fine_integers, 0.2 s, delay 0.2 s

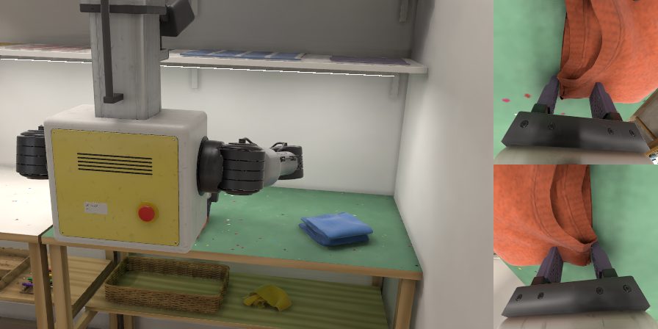R 530 -32 800, -21 7 -98, 98 0 -21, 49. L 533 98 801, -21 -7 -98, -98 0 21, 53. Base. Camera -984 -388 1456, 95 13 -29, 14 -99 3
52979,-3159,80016,-20891,-20733,1464,4907,53347,9795,80056,20837,-20780,-1436,5303,0,0,0

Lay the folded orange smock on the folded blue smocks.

52336,-3087,79893,-20676,-20494,1888,3928,52668,9731,80039,20637,-20556,-1874,4324,-1,18,-2
